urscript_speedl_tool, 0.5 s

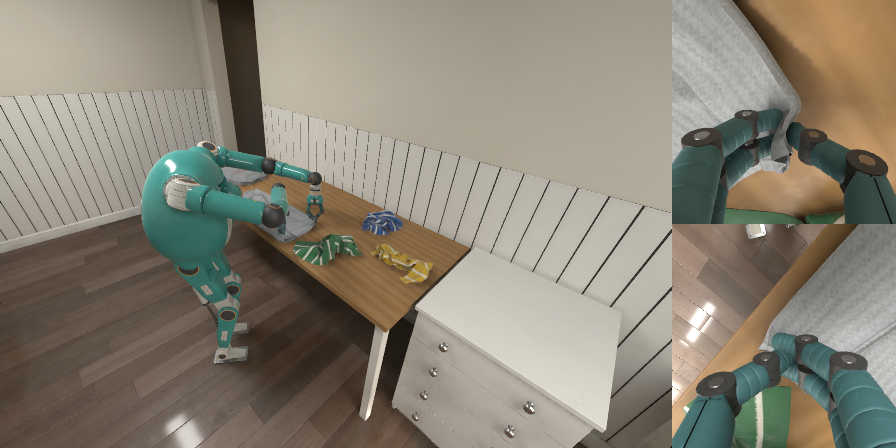R -245 808 1217, 1 100 -1, -1 1 100, 0, tips 0 1 143, 12 -1 145, -12 1 146. L -83 811 1387, 0 100 -1, 100 0 1, 0, tips 0 8 143, 12 -8 144, -12 -8 144. Base. Camera 1666, 2 52 85, 100 -5 0

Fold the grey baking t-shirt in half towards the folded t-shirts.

speedl(in_tool([0.000, 0.000, 0.000, 0.00, 0.00, 0.00]), a=5) # right
rq_move(255) # right
set_thumb([0.000, -0.003, -0.007]) # right
set_index([0.000, 0.005, -0.001]) # right
set_middle([0.000, 0.003, -0.001]) # right
speedl(in_tool([0.000, 0.000, 0.002, 0.00, 0.00, 0.00]), a=5) # left
rq_move(255) # left
set_thumb([0.000, 0.000, 0.000]) # left
set_index([0.000, 0.000, 0.000]) # left
set_middle([0.000, 0.000, 0.000]) # left
set_base([0.000, 0.000, 0.000])
